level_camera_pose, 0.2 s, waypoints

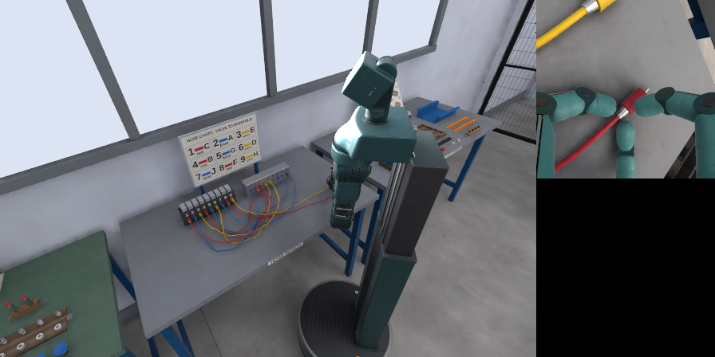R 358 1022 1141, 51 83 23, 74 -28 -61, 21, tips 0 -19 136, 16 9 136, -16 9 136. Base. Camera 1030, -5 62 79, 100 8 0
R590756535551583523574472439021t500500500i500500500m500500500 B500500500

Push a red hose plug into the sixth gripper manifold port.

R590756535551583524574472439021
